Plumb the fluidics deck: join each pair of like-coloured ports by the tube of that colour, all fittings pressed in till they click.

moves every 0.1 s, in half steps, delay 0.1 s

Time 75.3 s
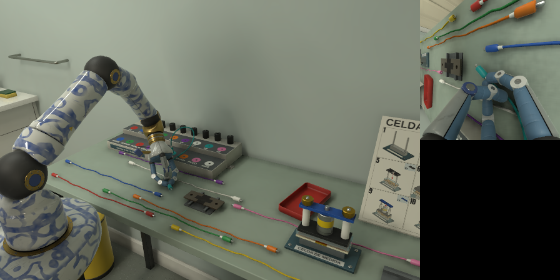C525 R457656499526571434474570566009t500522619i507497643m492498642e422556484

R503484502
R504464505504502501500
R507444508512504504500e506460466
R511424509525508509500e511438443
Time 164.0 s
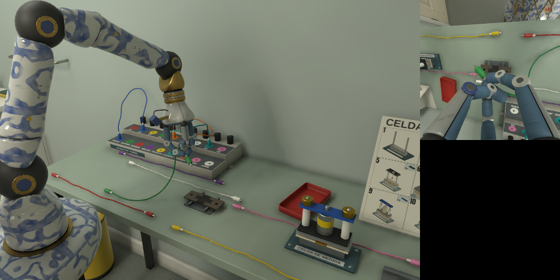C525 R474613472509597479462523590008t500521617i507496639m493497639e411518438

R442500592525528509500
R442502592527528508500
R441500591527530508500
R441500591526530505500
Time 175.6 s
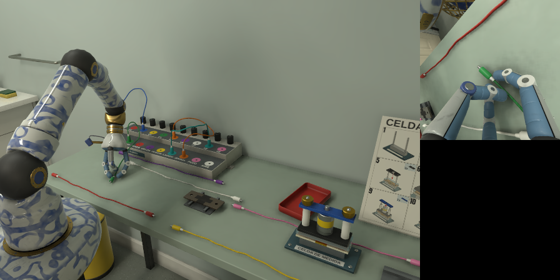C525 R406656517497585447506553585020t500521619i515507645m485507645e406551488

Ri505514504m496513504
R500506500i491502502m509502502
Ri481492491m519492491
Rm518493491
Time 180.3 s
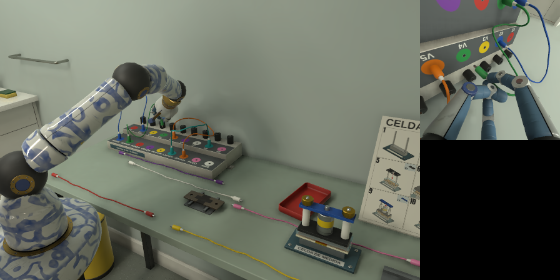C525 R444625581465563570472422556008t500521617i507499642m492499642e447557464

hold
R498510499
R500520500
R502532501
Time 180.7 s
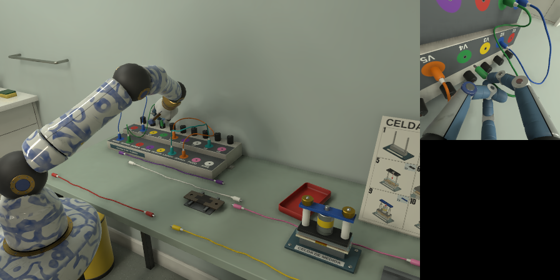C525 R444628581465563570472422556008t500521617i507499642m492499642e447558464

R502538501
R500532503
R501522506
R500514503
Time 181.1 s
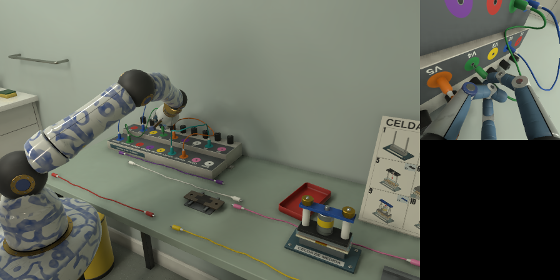C525 R444634581465563570472422556008t500521617i507499642m492499642e449563466

R500508503
hold
R500504500
hold
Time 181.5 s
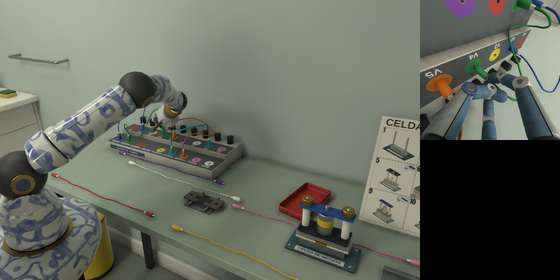C525 R444635582465563570472422556008t500521617i507501642m492500643e449563466

hold
hold
R501504496498500499500
R500504493
R500502490
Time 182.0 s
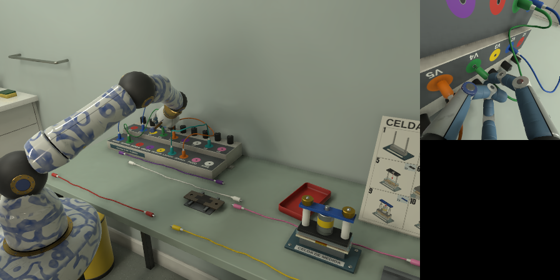C525 R444635581465563569472422556008t500521617i507501642m492501643e449563466

R500502490
hold
hold
hold
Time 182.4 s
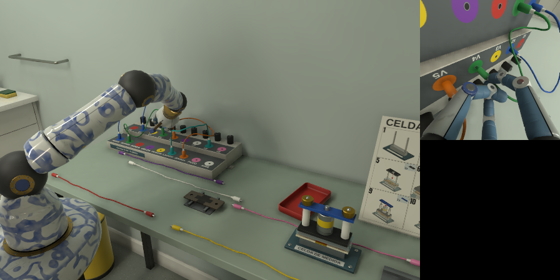C525 R444635580465563570472422556008t500521617i507501643m492501643e449562465

Rt500500501i484493487m517494487
Ri483493487
Rt500500502
Ri484496489m516497490
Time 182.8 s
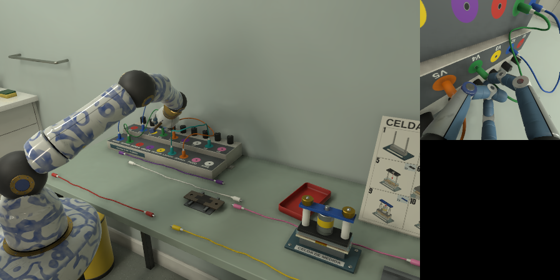C525 R444635580465563570472422556008t500521618i507499641m493499641e449562465

hold
Rt500500498m515497490
hold
hold
hold
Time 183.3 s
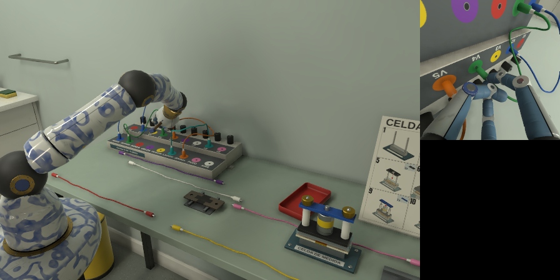C525 R444635580465563569472422556008t500521617i507499641m493499641e449562465

hold
R501510496
R503516492
R505522491
R502526494
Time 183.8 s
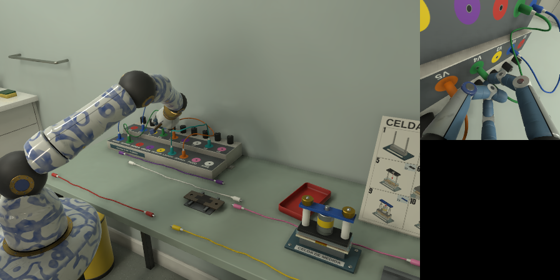C525 R445636579465563570472422556008t500521617i507500641m492500641e450563464

R500522497
hold
hold
hold
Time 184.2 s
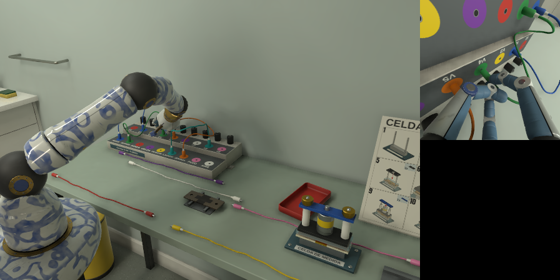C525 R445637578465562570472422556009t500521617i507503641m492503641e451563463

hold
hold
Rt500500501
hold
hold
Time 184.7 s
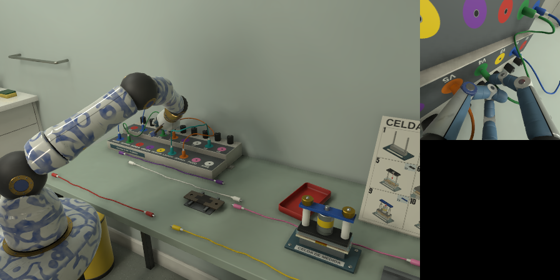C525 R445637578465563570472422556009t500522618i507503641m492503641e451564463

R500518500
R501522498
R501526496
R502530494
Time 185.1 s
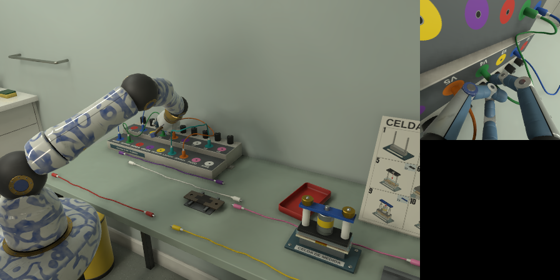C525 R445638578465562570472422555011t500521618i507505642m492506642e452564463

R502530494
R502526497t500500499
hold
Rt500500501
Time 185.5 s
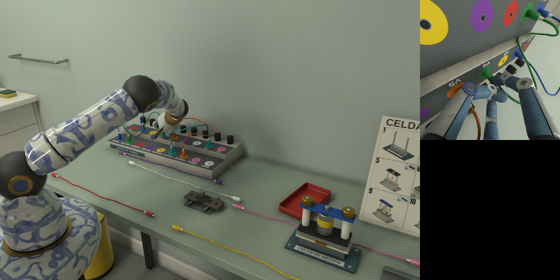C525 R445639577465562571472421555015t500522617i507509643m491510643e452565463

R500522500
R499514502t500500502
R498502506
R497494508
R498488506
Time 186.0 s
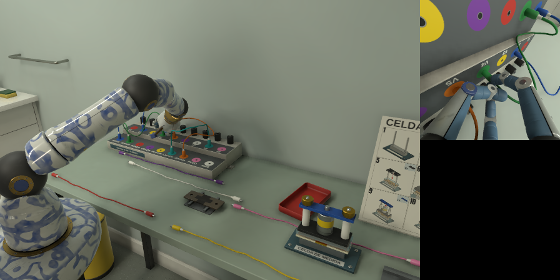C525 R445638578465563570472422556010t500522619i507503642m491504642e451564463

R498490503
hold
Rt500500498i484497489m516497490
R501498498
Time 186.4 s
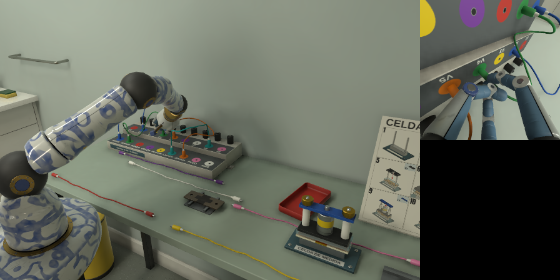C525 R445637579465563569472422556008t500521619i507499641m492499641e450563464

hold
Ri498500500m503500499
Ri512507501m488507501
Rt500500501i510506499m490506499
Ri510506499m490506499
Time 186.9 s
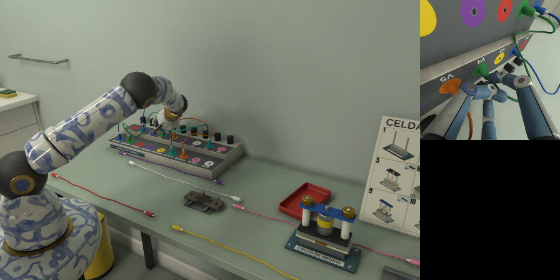C525 R445637579465563569472422556017t500522618i513503641m486503641e450563464

Rt500500502i507506504m493506504
Ri502505505m498505505
Ri499503505m501503505
hold
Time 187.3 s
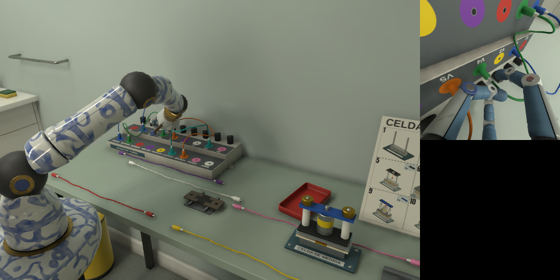C525 R445637579465563569472423556027t500522619i519509645m481510645e450563464

Rm503500501
Rt500499500i499500501
hold
hold
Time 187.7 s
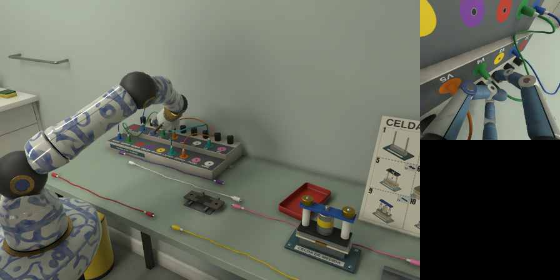C525 R445637579465563569472423556024t500521619i517509647m483510646e450563464

R501496496
R503488490
R506474479
R505460471498504499500
R493448467492514497500
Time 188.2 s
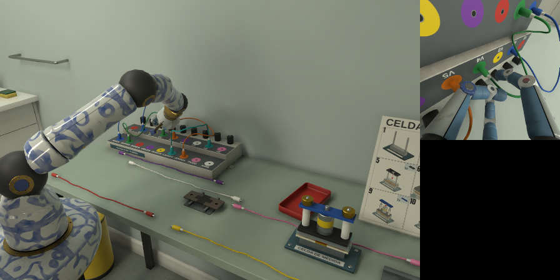C525 R446633576466563569472423557024t500521619i517509647m483510646e450558460

R477442465485524493500
R458450466476536492500
R444462465470546492500
R436474466469550494500
